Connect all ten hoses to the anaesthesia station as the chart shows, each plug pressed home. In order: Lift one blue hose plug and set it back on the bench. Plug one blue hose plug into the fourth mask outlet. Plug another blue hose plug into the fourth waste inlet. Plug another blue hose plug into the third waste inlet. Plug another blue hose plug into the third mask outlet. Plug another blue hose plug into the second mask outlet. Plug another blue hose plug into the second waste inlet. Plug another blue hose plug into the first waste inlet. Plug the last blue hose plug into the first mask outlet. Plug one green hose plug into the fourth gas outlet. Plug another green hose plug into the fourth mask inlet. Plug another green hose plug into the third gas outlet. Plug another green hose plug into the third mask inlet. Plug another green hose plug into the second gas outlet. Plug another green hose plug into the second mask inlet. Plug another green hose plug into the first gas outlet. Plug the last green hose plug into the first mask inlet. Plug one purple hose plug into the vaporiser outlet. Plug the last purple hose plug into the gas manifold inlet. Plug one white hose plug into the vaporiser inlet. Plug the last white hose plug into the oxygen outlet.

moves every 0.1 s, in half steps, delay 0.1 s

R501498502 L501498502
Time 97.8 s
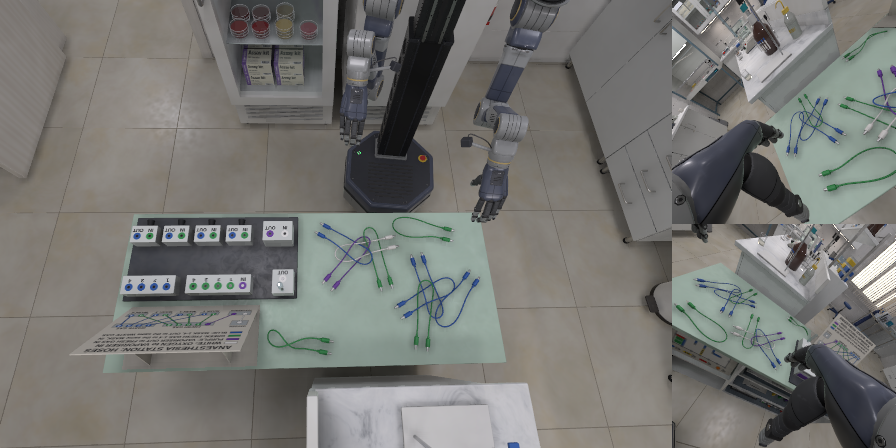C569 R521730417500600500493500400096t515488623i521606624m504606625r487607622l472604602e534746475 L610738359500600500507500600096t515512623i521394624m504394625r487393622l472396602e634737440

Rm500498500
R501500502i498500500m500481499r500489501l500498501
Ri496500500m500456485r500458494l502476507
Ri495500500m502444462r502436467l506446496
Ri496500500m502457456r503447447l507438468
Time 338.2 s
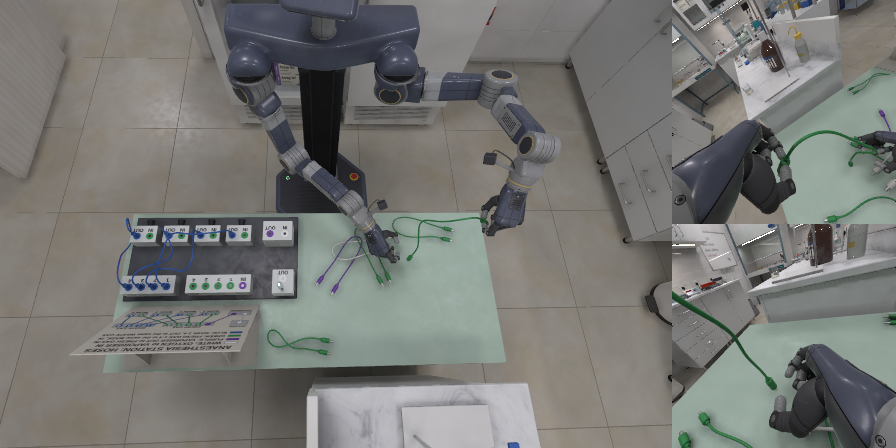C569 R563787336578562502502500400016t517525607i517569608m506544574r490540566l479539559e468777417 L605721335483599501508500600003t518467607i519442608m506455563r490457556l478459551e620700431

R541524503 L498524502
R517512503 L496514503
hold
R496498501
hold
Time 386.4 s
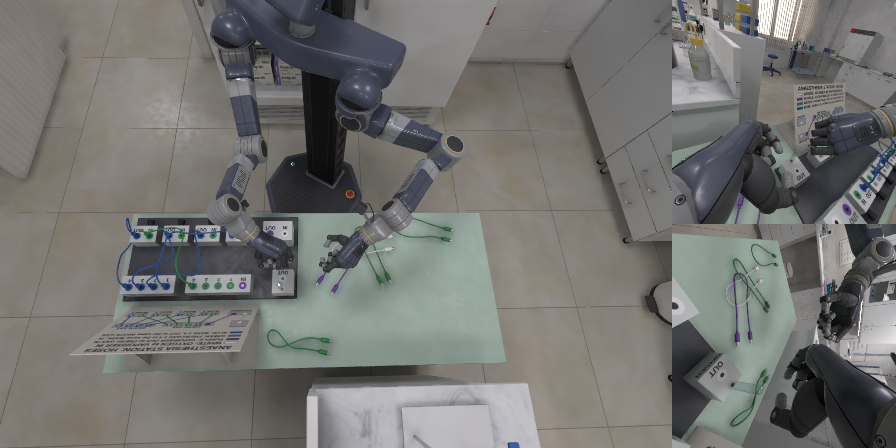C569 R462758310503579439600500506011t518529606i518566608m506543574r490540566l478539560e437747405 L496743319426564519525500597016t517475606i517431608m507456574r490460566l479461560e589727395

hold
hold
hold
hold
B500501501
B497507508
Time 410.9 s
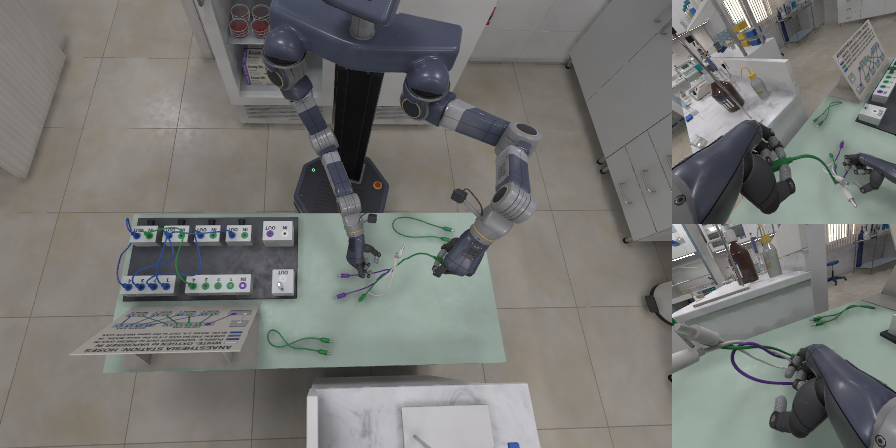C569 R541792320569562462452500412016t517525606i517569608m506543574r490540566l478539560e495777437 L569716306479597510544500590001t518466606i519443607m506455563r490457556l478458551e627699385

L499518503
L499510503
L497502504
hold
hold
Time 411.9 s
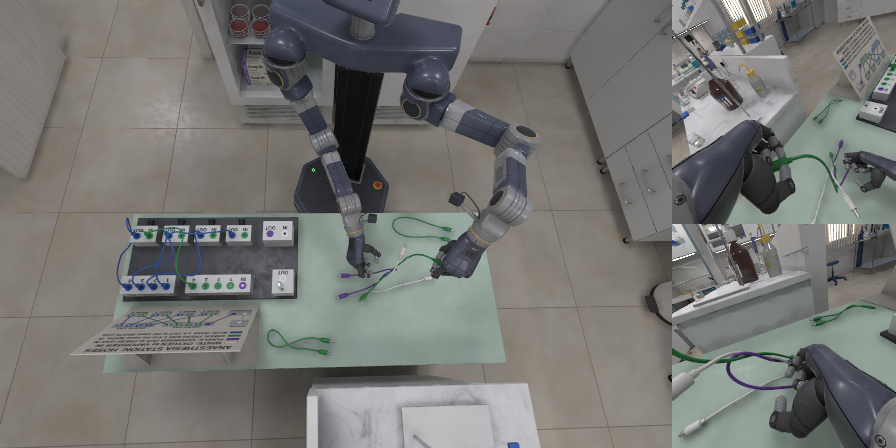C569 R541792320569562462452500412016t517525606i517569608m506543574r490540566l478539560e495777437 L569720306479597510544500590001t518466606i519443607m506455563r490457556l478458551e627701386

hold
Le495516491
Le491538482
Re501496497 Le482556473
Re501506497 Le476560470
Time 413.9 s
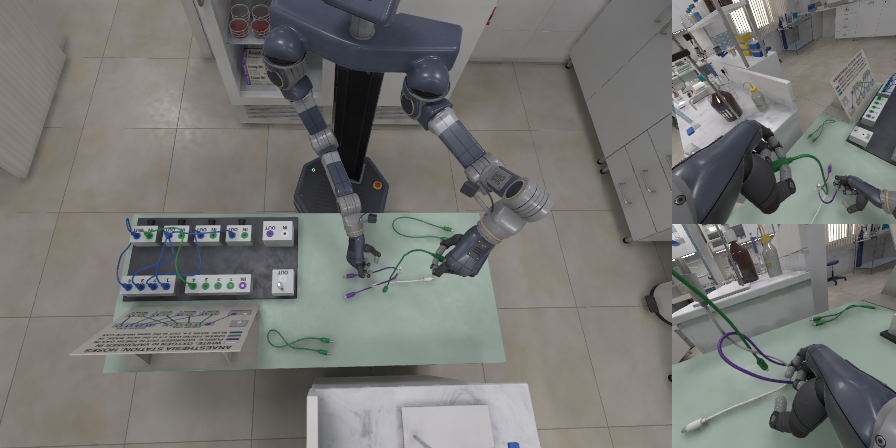C569 R541792320569562462452500412016t517525606i517569608m506543574r490540566l478539560e495776437 L561696303468594515544500590002t518466606i519443607m506454562r490457556l478458551e606707366

L480446497504500507500t502485492i502515490m500501501
L483452497501498506500t503486493i499514491
L487464497500498504500t502491496i501510495m500501500
L493478499501500502500t501494498i501507497m500500499
L496490502
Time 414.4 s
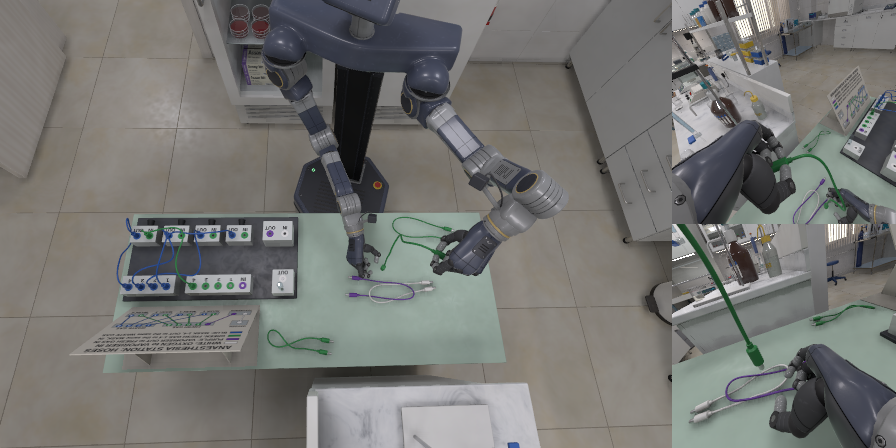C569 R541792320569562462452500412016t517525606i517569608m506543574r490540566l478539560e495776437 L557684301463591517543500590002t518466606i518443607m506455563r490457556l478458551e600696364

Lt501494497i501507496
Lm500500501
hold
hold
hold
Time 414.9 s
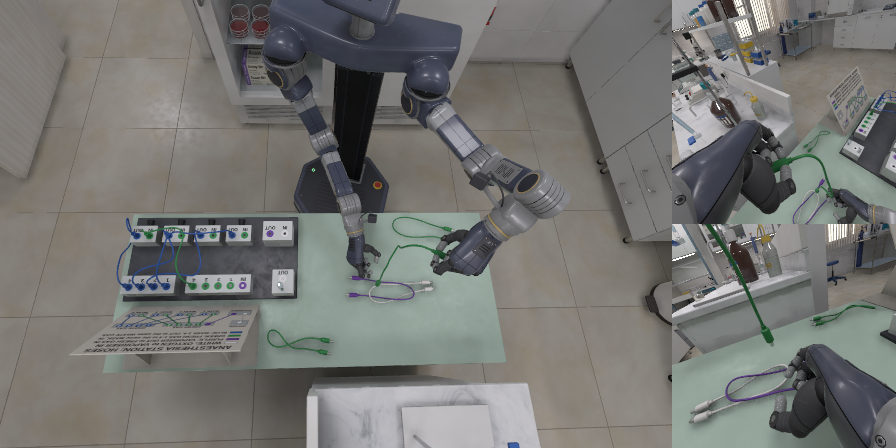C569 R541792320569562462452500412016t517525606i517569608m506543574r490540566l478539560e495776437 L557683301463591518543500590002t518466606i518443608m506455563r490457556l478458551e599695364

L497498504
hold
hold
hold
hold
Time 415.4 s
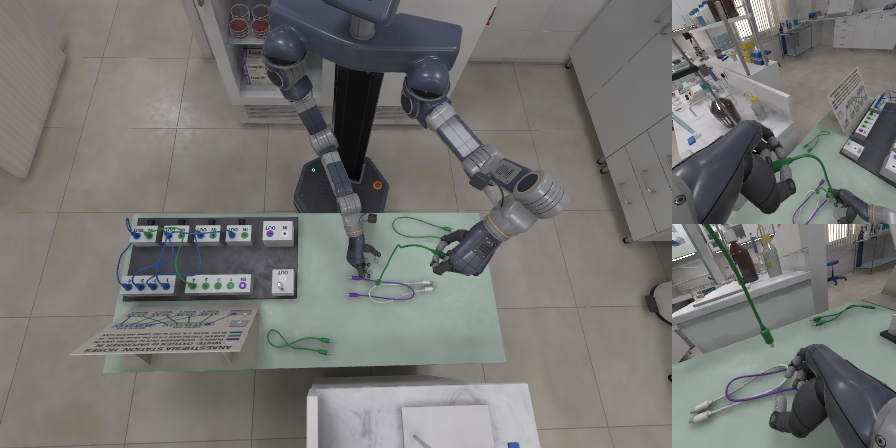C569 R541792320569562462452500412016t517525606i517569608m506543574r490540566l478539560e495776437 L557683301463591518543500590002t518466606i518443608m506455563r490457556l478458551e599695364

hold
hold
hold
hold
hold
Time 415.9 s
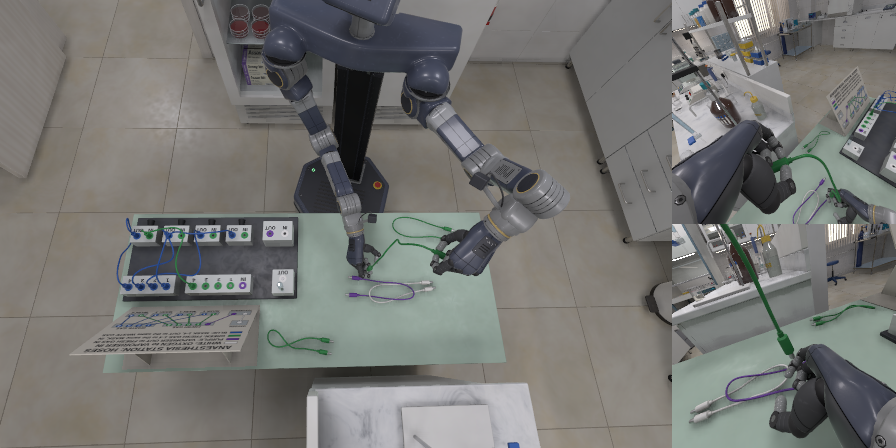C569 R541792320569562462452500412016t517525606i517569608m506543574r490540566l478539560e495776437 L557683301463591518543500590002t518466606i518443608m506455563r490457556l478458551e599695364

hold
hold
hold
hold
hold
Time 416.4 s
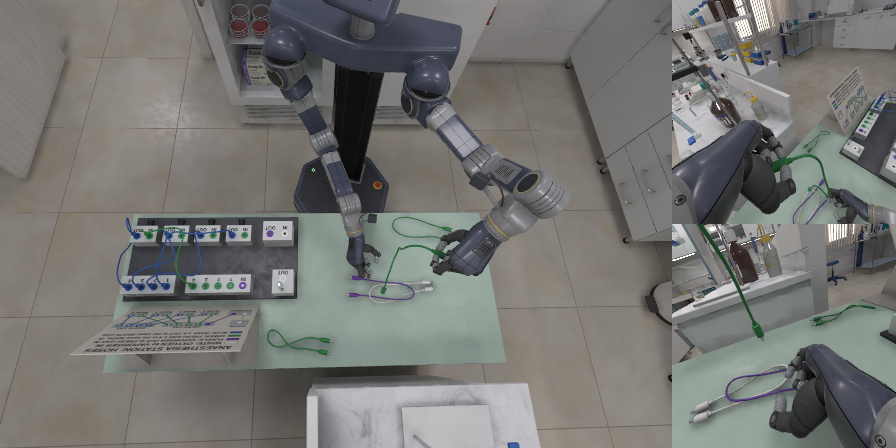C569 R541792320569562462452500412016t517525606i517569608m506543574r490540566l478539560e495776437 L557683301463591518543500590002t518466606i518443608m506455563r490457556l478458551e599695364

hold
hold
hold
hold
hold
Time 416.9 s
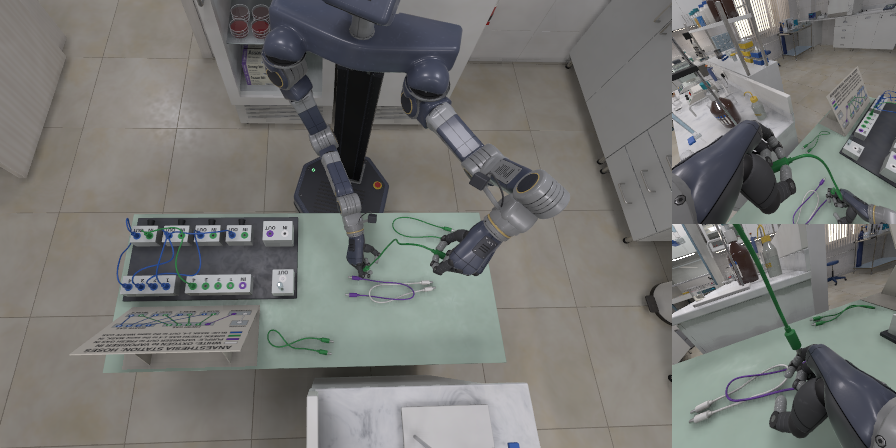C569 R541792320569562462452500412016t517525606i517569608m506543574r490540566l478539560e495776437 L557683301463591518543500590002t518466606i518443608m506455563r490457556l478458551e599695364

hold
hold
hold
hold
hold
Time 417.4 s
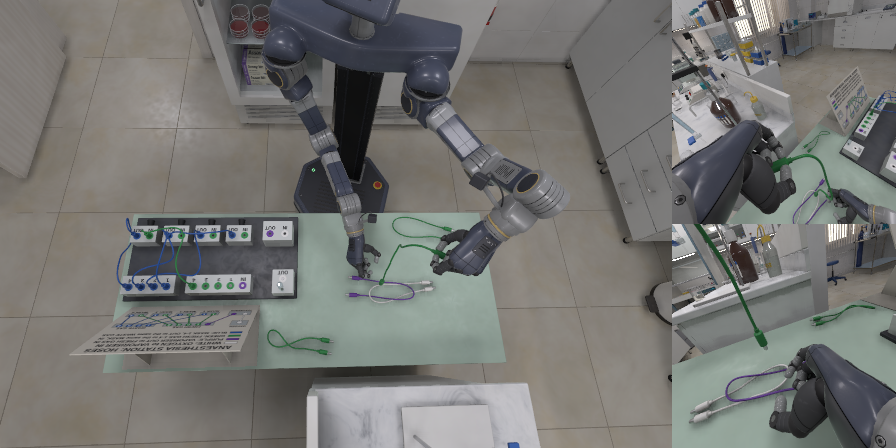C569 R541792320569562462452500412016t517525606i517569608m506543574r490540566l478539560e495776437 L557683301463591518543500590002t518466606i518443608m506455563r490457556l478458551e599695364

hold
hold
Lt500494497
hold
hold
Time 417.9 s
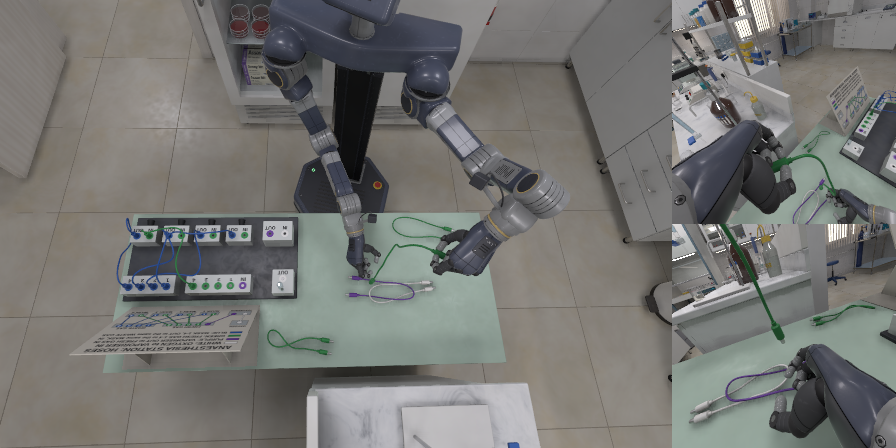C569 R541792320569562462452500412016t517525606i517569608m506543574r490540566l478539560e495776437 L557683301463591518543500590002t518466606i518443608m506455563r490457556l478458551e599695364

hold
hold
hold
hold
hold
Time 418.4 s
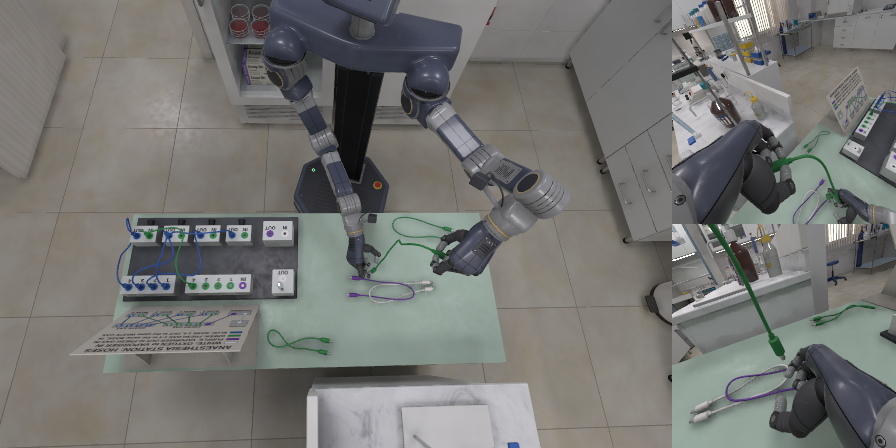C569 R541792320569562462452500412016t517525606i517569608m506543574r490540566l478539560e495776437 L557683301463591518543500590002t518466606i518443608m506455563r490457556l478458551e599695364

hold
hold
hold
hold
hold
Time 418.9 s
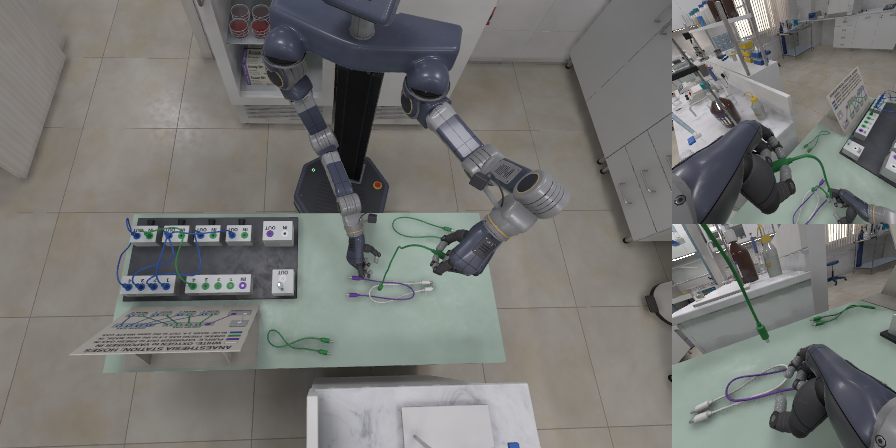C569 R541792320569562462452500412016t517525606i517569608m506543574r490540566l478539560e495776437 L557683301463591518543500590002t518466606i518443608m506455563r490457556l478458551e599695364

hold
hold
hold
hold
hold
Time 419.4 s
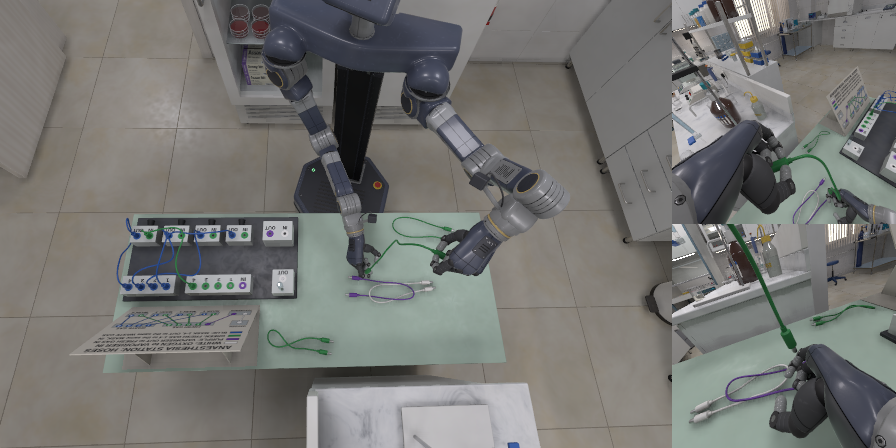C569 R541792320569562462452500412016t517525606i517569608m506543574r490540566l478539560e495776437 L557683301463591518543500590002t518466606i518443608m506455563r490457556l478458551e599695364

hold
hold
hold
hold
hold
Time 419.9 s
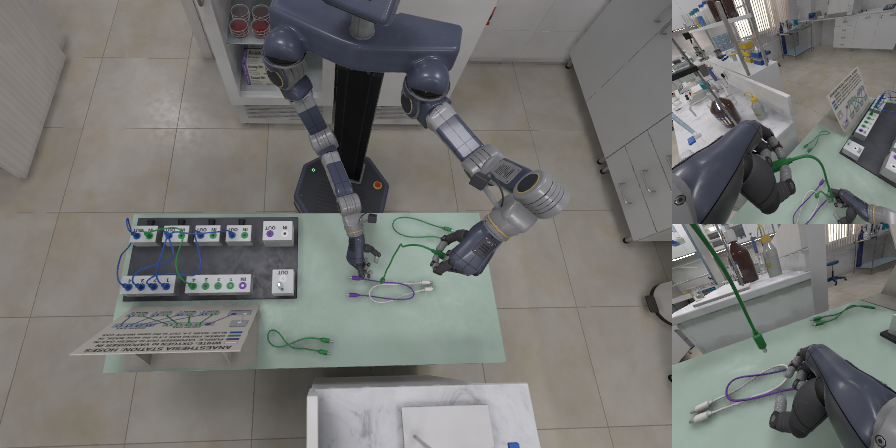C569 R541792320569562462452500412016t517525606i517569608m506543574r490540566l478539560e495776437 L557683301463591518543500590002t518466606i518443608m506455563r490457556l478458551e599695364

hold
hold
hold
hold
hold
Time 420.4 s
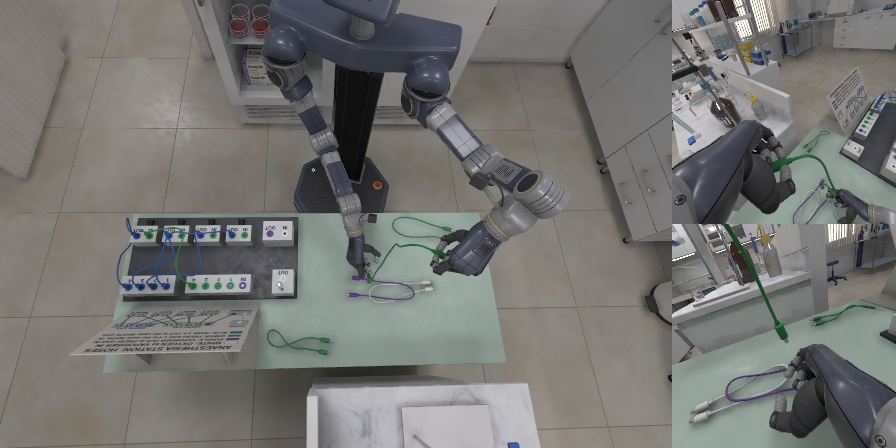C569 R541792320569562462452500412016t517525606i517569608m506543574r490540566l478539560e495776437 L557683301463591518543500590002t518466606i518443608m506455563r490457556l478458551e599695364

hold
hold
hold
hold
hold
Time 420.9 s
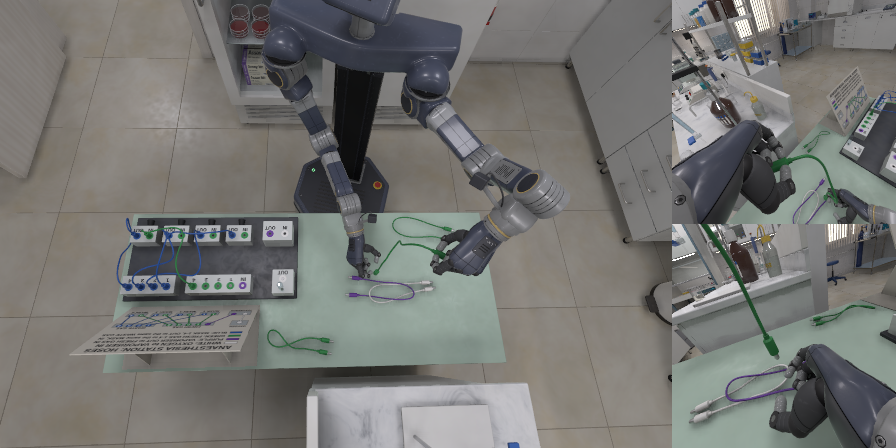C569 R541792320569562462452500412016t517525606i517569608m506543574r490540566l478539560e495776437 L557683301463591518543500590002t518466606i518443608m506455563r490457556l478458551e599695364

hold
hold
hold
hold
Lt499494497i502508495
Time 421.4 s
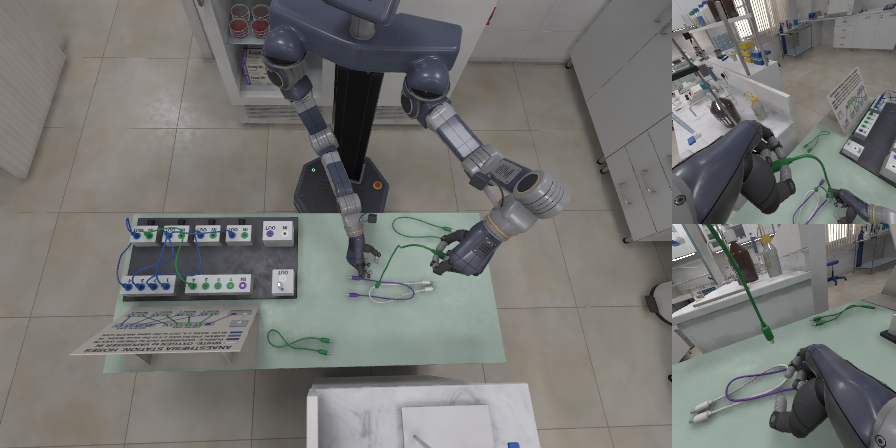C569 R541792320569562462452500412016t517525606i517569608m506543574r490540566l478539560e495776437 L557683301463591518543500590002t518466606i518443608m506455563r490457556l478458551e599695364

hold
hold
hold
hold
hold
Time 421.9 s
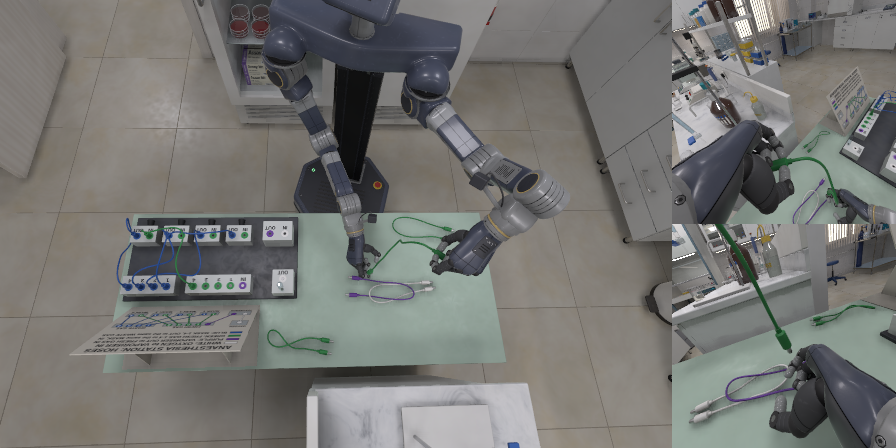C569 R541792320569562462452500412016t517525606i517569608m506543574r490540566l478539560e495776437 L557683301463591518543500590002t516466606i519443607m506455563r490457556l478458551e599695364

hold
hold
hold
hold
hold
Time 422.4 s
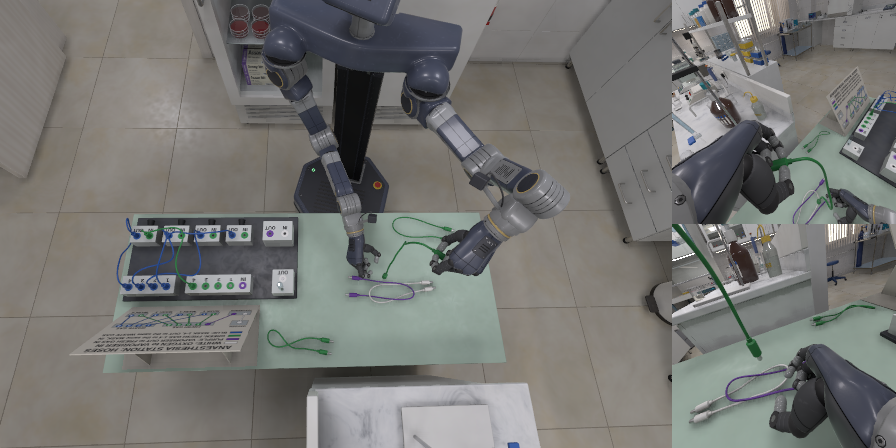C569 R541792320569562462452500412016t517525606i517569608m506543574r490540566l478539560e495776437 L557683301463591518543500590002t516466606i519443607m506455563r490457556l478458551e599695364

hold
hold
Lt502494497i501507496
hold
hold
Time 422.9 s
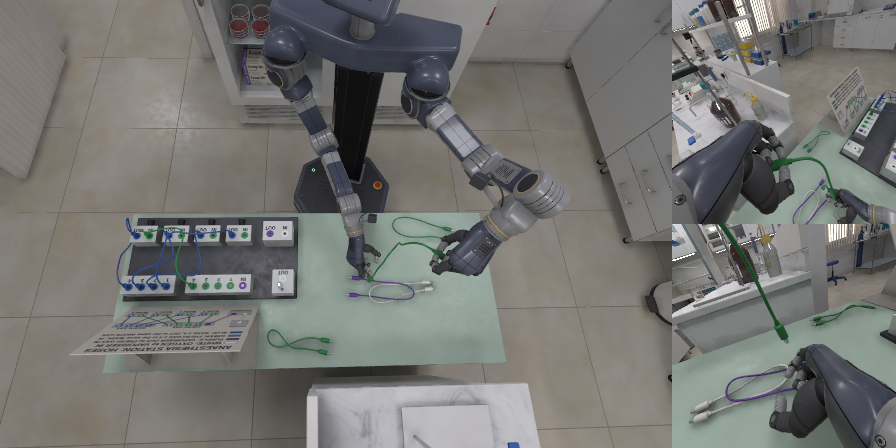C569 R541792320569562462452500412016t517525606i517569608m506543574r490540566l478539560e495776437 L557683301463591518543500590002t516466606i519443607m506455563r490457556l478458551e599695364

hold
R489494519 L497498513
R477490539 L498498523
R467486555 L498498532
R462482562 L497498535
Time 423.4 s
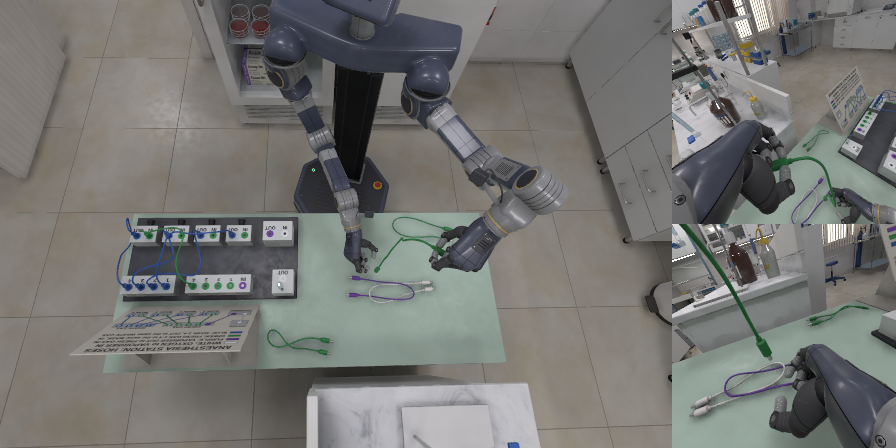C569 R537791325569562462452500412016t517525606i517569608m506543574r490540566l478539560e493778440 L557683304463591518543500590002t517466606i520443607m506455563r490457556l478458551e600696365

R460482567 L497500538
R461484565 L498502541e523516511
R470488551 L499506547e541514524
R480492535 L500512554e549514531
R489496519 L499518552t502493496i501508495e548514532
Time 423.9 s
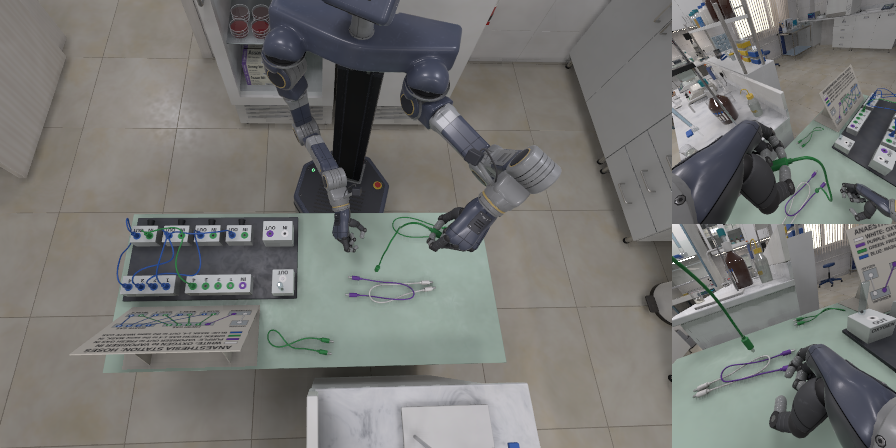C569 R528787341569562462452500412016t517525606i517569608m506543574r490540566l478539560e479784452 L557685315464592517543500590002t517466606i520443607m506455563r490457556l478458551e608701368

L498522548t502491495i501510494e543516532
L497526542t502492496i501509495e538518530
L498530537t502494497i501507496e531520527
L498534532t501493497i501508496e529524526
R499498503 L498540528t501494497i501507496e520534517
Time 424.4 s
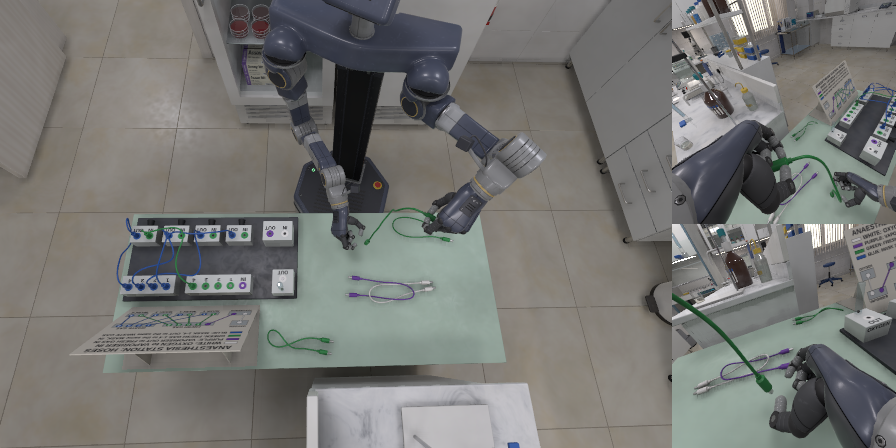C569 R527787342569562462452500412016t517525606i517569608m506543574r490540566l478539560e477784453 L557692326464591517543500590002t518466606i519443607m506455563r490457556l478458551e619706376

Re502500499 L498548519e513546513
L499552512e512546514
L497542508
L497528504
R504504500 L499526503
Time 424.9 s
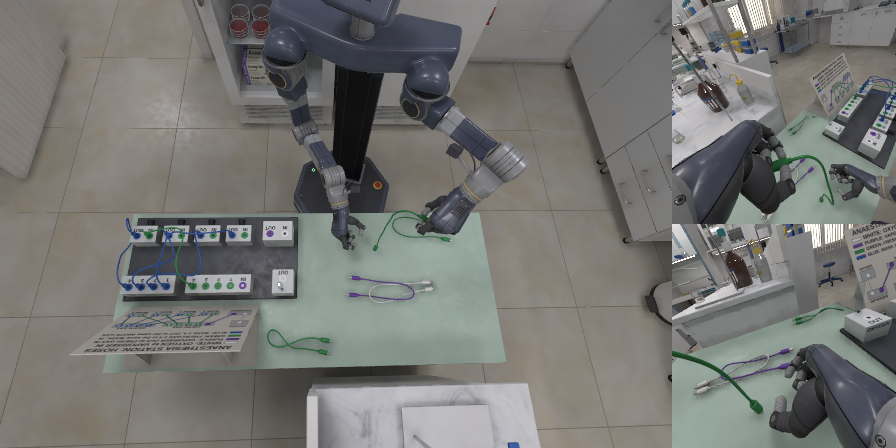C569 R527786342569562462452500412016t517525606i517569608m506543574r490540566l478539560e477785453 L557705330463591518543500590002t518466606i519443607m506455563r490457556l478458551e624716381

R513512495 L499532503
R521516492 L499532503
R523518488 L499528503
R520516490 L499524503
R513510495 L497522504
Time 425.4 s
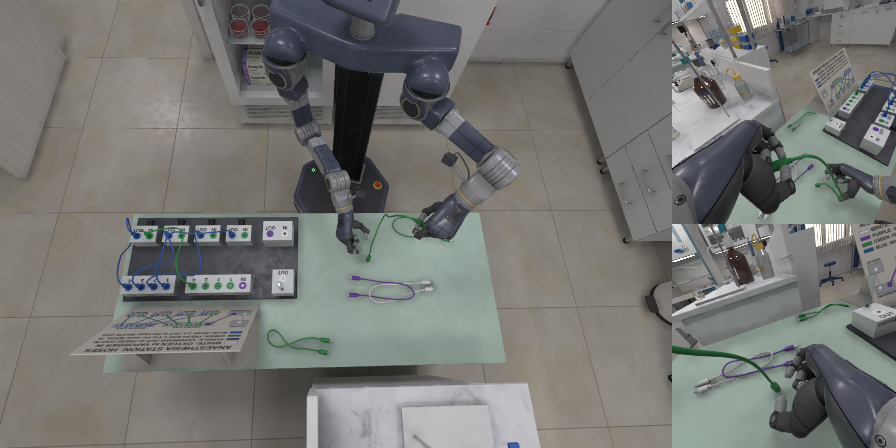C569 R532791340569562462452500412016t517525606i517569608m506543574r490540566l478539560e480784452 L557713330463591518543500590002t518466606i519443607m506455563r490457556l478458551e624723383

R504506500 L497512504
hold
hold
hold
hold
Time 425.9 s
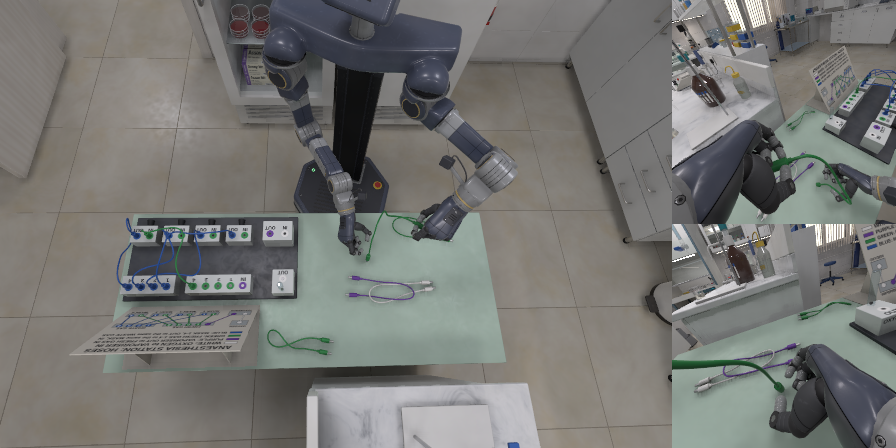C569 R533792339569562462452500412016t517525606i517569608m506543574r490540566l478539560e481784451 L557716330463591518543500590002t518466606i519443607m506455563r490457556l478458551e624726383

hold
hold
R498500501497500499500
R498514492488500504500
R499530485479502506500
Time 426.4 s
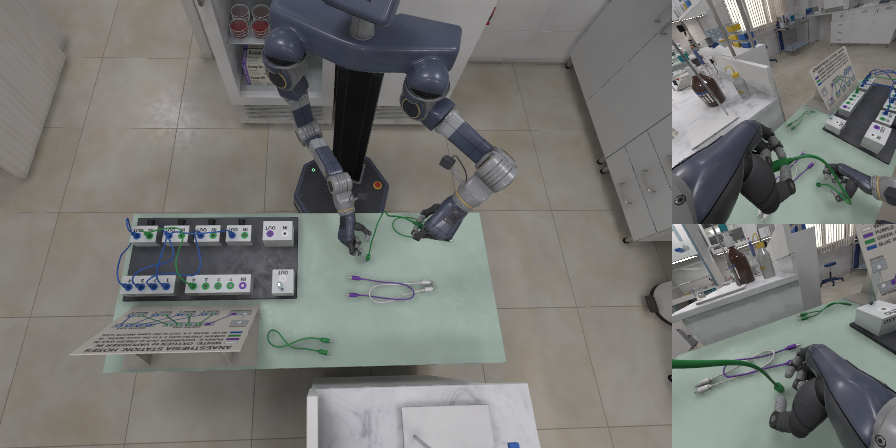C569 R533792338569561461452498412016t517525606i517569608m506543574r490540566l478539560e480784451 L557716330463591518543500590002t518466606i519443607m506455563r490457556l478458551e624726383

R508538476474502506500
R520538472477502507500
R520524478487500505500
R517510489e526490494
R507502496
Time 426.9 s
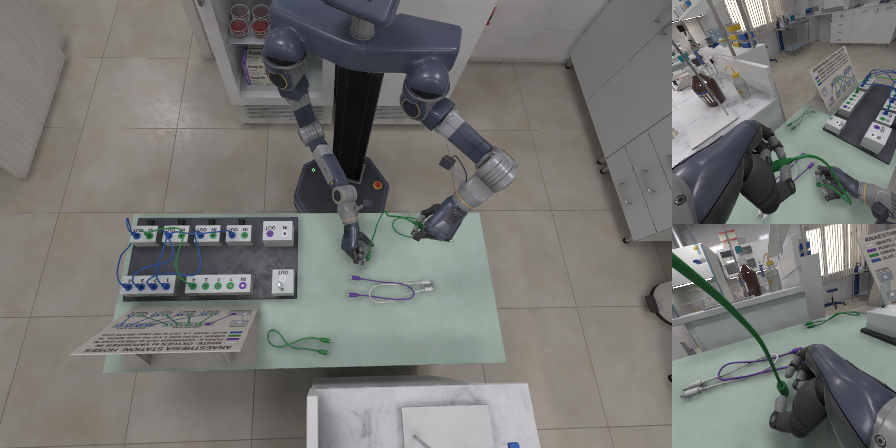C569 R537801331565558450452480415016t517525606i517569608m506543574r490540566l478539560e483784451 L557716330463591518543500590002t518466606i519443607m506455563r490457556l478458551e624726383

hold
R498500501
hold
Rt501504500i501495500
Rt501505500
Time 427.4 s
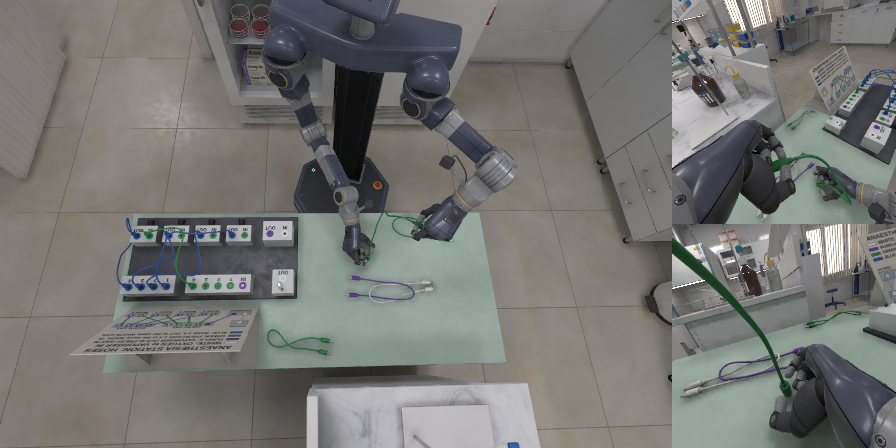C569 R538801331565558450452480415016t517525606i517569608m506543574r490540566l478539560e485783451 L557716330463591518543500590002t518466606i519443607m506455563r490457556l478458551e624726384

Ri501495500
Ri500495500
Rt500502500i500495500
Ri501495500
Rt500503500i501494500
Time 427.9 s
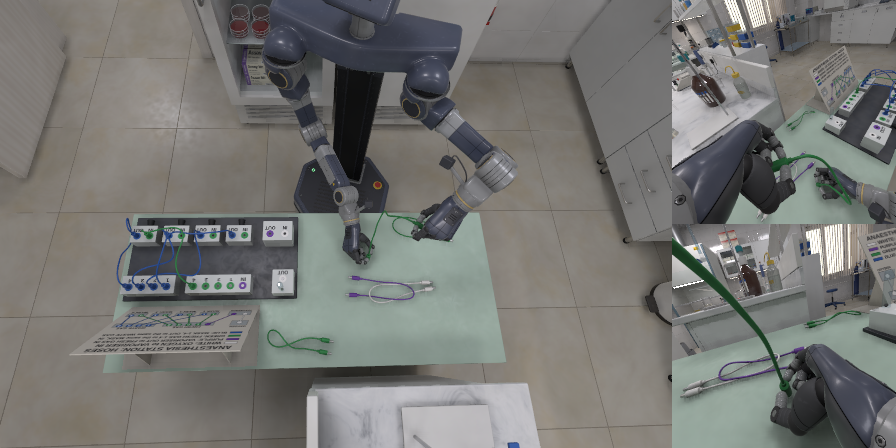C569 R538801331565558450452480415006t518531606i518561608m506543574r490540566l478539560e485783451 L557716330463591518543500590002t518466606i519443607m506455563r490457556l478458551e624726384

Rt500503500i501494500
Rt500500499i500498499
Rt500504498i500496497m500500499r500500498l500500498
Rt501507496i501494495m500500497r500500497l501500497
Rt501509496i502493495
